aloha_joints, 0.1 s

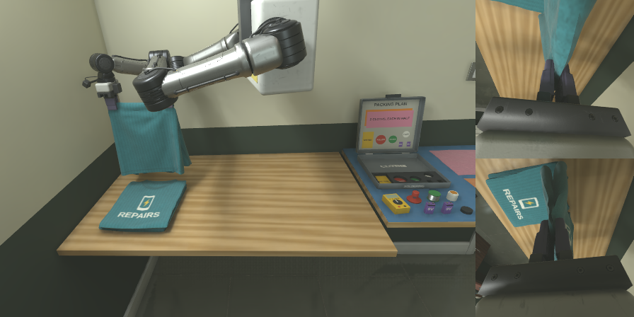R joints 65 22 -52 70 57 -106 -133, 646 -184 1190, 1 0 -100, -20 -98 0, 7. L joints 74 -3 -83 92 75 -99 81, 415 -137 1189, 0 1 -100, -20 -98 -1, 6. Torso joints 562. Base. Camera 268 1004 1497, -10 -88 -46, -99 14 -6
[1.295, -0.047, -1.441, 1.606, 1.302, -1.725, 1.416, 0.07, 1.139, 0.377, -0.907, 1.224, 1.002, -1.850, -2.317, 0.07, 0.562, 0.000, 0.000, 0.000]

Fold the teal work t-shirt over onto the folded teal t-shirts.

[1.292, -0.079, -1.450, 1.582, 1.287, -1.717, 1.415, 0.05, 1.125, 0.406, -0.901, 1.243, 1.006, -1.846, -2.322, 0.04, 0.562, 0.000, 0.000, 0.000]
